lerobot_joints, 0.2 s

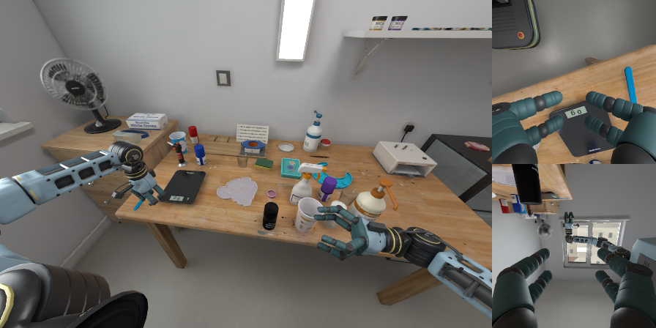R joints 58 56 -80 96 -11 61 -18, 422 -62 217, -17 98 0, -98 -17 0, 66, tips 19 -41 131, 19 41 131, -19 41 131, -19 -42 131. L joints 101 98 -111 100 -93 81 88, 361 522 111, -1 -1 -100, 9 100 -1, 27, tips 18 21 109, 19 -21 109, -19 -22 109, -19 22 109. Torso joints 658. Base. Head 23 39. Camera 131 35 619, 71 30 -63, 39 -92 0
{"right_j1.pos": 57.9, "right_j2.pos": 56.5, "right_j3.pos": -80.4, "right_j4.pos": 95.9, "right_j5.pos": -10.7, "right_j6.pos": 60.6, "right_j7.pos": -17.5, "right_grip.pos": 59, "right_thumb_x.pos": 18.7, "right_thumb_y.pos": -41.3, "right_thumb_z.pos": 130.9, "right_index_x.pos": 18.6, "right_index_y.pos": 40.8, "right_index_z.pos": 130.8, "right_middle_x.pos": -18.6, "right_middle_y.pos": 41.0, "right_middle_z.pos": 130.8, "right_ring_x.pos": -18.6, "right_ring_y.pos": -41.5, "right_ring_z.pos": 130.6, "left_j1.pos": 101.2, "left_j2.pos": 98.0, "left_j3.pos": -111.0, "left_j4.pos": 100.4, "left_j5.pos": -92.8, "left_j6.pos": 80.8, "left_j7.pos": 87.7, "left_grip.pos": 24, "left_thumb_x.pos": 18.4, "left_thumb_y.pos": 21.4, "left_thumb_z.pos": 108.9, "left_index_x.pos": 18.6, "left_index_y.pos": -21.3, "left_index_z.pos": 109.3, "left_middle_x.pos": -18.6, "left_middle_y.pos": -21.7, "left_middle_z.pos": 108.8, "left_ring_x.pos": -18.6, "left_ring_y.pos": 21.9, "left_ring_z.pos": 109.1, "t1.pos": 657.9, "forward.pos": 0.0, "left.pos": 0.0, "turn_left.pos": 0.0, "pan.pos": 22.9, "tilt.pos": 39.0}

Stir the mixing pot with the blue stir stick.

{"right_j1.pos": 57.9, "right_j2.pos": 56.4, "right_j3.pos": -80.4, "right_j4.pos": 95.8, "right_j5.pos": -10.7, "right_j6.pos": 60.6, "right_j7.pos": -17.5, "right_grip.pos": 59, "right_thumb_x.pos": 18.7, "right_thumb_y.pos": -42.0, "right_thumb_z.pos": 131.2, "right_index_x.pos": 18.6, "right_index_y.pos": 40.8, "right_index_z.pos": 130.8, "right_middle_x.pos": -18.6, "right_middle_y.pos": 41.0, "right_middle_z.pos": 130.8, "right_ring_x.pos": -18.6, "right_ring_y.pos": -41.4, "right_ring_z.pos": 130.6, "left_j1.pos": 99.1, "left_j2.pos": 95.9, "left_j3.pos": -111.2, "left_j4.pos": 86.2, "left_j5.pos": -90.2, "left_j6.pos": 77.8, "left_j7.pos": 85.8, "left_grip.pos": 24, "left_thumb_x.pos": 18.4, "left_thumb_y.pos": 22.3, "left_thumb_z.pos": 109.2, "left_index_x.pos": 18.6, "left_index_y.pos": -21.2, "left_index_z.pos": 109.4, "left_middle_x.pos": -18.6, "left_middle_y.pos": -21.3, "left_middle_z.pos": 108.3, "left_ring_x.pos": -18.6, "left_ring_y.pos": 21.9, "left_ring_z.pos": 109.2, "t1.pos": 657.9, "forward.pos": 0.1, "left.pos": 0.2, "turn_left.pos": 0.0, "pan.pos": 22.8, "tilt.pos": 39.0}
